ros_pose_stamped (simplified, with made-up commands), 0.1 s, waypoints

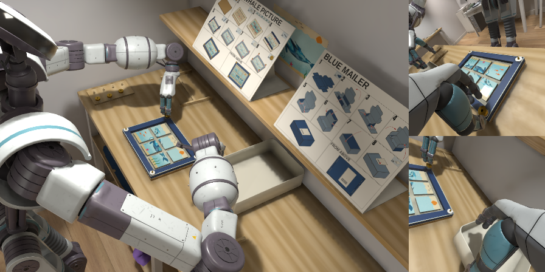R 616 -52 135, 0 1 -100, 82 58 0, 110, tips 22 -7 153, 34 123 155, 9 123 155. L 655 395 91, 1 0 -100, 51 86 0, 37, tips 21 -29 153, 34 -86 155, 9 -86 154. Base. Camera -26 -972 1342, 40 61 -68, 86 -51 5
right_pose: {position: {x: 0.6163, y: -0.0523, z: 0.1345}, orientation: {x: -0.461, y: -0.888, z: -0.002, w: 0.003}}
right_gripper: {position: 0.1096}
right_thumb: {thumb_x: 0.0217, thumb_y: -0.0069, thumb_z: 0.1533}
right_index: {index_x: 0.0336, index_y: 0.1233, index_z: 0.1547}
right_middle: {middle_x: 0.0088, middle_y: 0.1229, middle_z: 0.1546}
left_pose: {position: {x: 0.6552, y: 0.3951, z: 0.0906}, orientation: {x: 0.262, y: 0.965, z: 0.002, w: 0.002}}
left_gripper: {position: 0.0366}
left_thumb: {thumb_x: 0.0211, thumb_y: -0.0295, thumb_z: 0.1527}
left_index: {index_x: 0.0338, index_y: -0.0864, index_z: 0.1545}
left_middle: {middle_x: 0.0092, middle_y: -0.0864, middle_z: 0.1541}
base: {forward: 0.0000, left: 0.0000, turn_left: 0.000}

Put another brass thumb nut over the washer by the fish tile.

right_pose: {position: {x: 0.6162, y: -0.0521, z: 0.1344}, orientation: {x: -0.454, y: -0.891, z: -0.004, w: 0.001}}
right_gripper: {position: 0.1095}
right_thumb: {thumb_x: 0.0215, thumb_y: -0.0069, thumb_z: 0.1533}
right_index: {index_x: 0.0335, index_y: 0.1228, index_z: 0.1543}
right_middle: {middle_x: 0.0097, middle_y: 0.1221, middle_z: 0.1554}
left_pose: {position: {x: 0.6551, y: 0.3950, z: 0.0907}, orientation: {x: 0.262, y: 0.965, z: 0.001, w: 0.002}}
left_gripper: {position: 0.0363}
left_thumb: {thumb_x: 0.0209, thumb_y: -0.0293, thumb_z: 0.1527}
left_index: {index_x: 0.0338, index_y: -0.0867, index_z: 0.1545}
left_middle: {middle_x: 0.0094, middle_y: -0.0856, middle_z: 0.1539}
base: {forward: 0.0001, left: 0.0002, turn_left: -0.001}
